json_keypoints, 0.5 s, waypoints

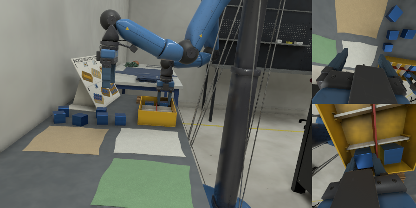R 274 -95 849, 0 0 -100, 100 1 0, 48. L 511 342 1021, 0 0 -100, 0 -100 0, 94. Base. Camera 347 1302 1193, -2 -97 -25, -100 0 7
{"right": {"points": [273.5, -94.9, 969.4, 239.9, -94.9, 849.3, 307.6, -94.1, 849.4]}, "left": {"points": [511.1, 341.7, 1140.7, 511.0, 284.7, 1020.7, 511.0, 398.7, 1020.7]}, "base": [0.0, 0.0, 0.000]}

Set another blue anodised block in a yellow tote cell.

{"right": {"points": [272.9, -94.4, 966.3, 231.8, -94.5, 846.2, 314.5, -93.6, 846.4]}, "base": [0.2, 0.1, 0.000]}
